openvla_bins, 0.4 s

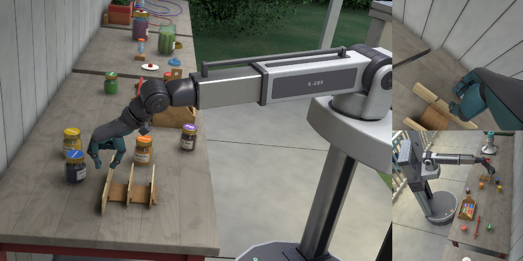R -240 87 1138, -14 88 45, -99 -10 -10, 22, tips 15 29 122, 24 66 123, 6 66 123, -9 31 78, -19 33 70. Base. Camera 1523, 12 -88 -45

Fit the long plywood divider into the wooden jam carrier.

128 130 129 128 129 127 60 128 128 128 128 128 128 128 128 128 128 128 128 128 128 128 128 128 128
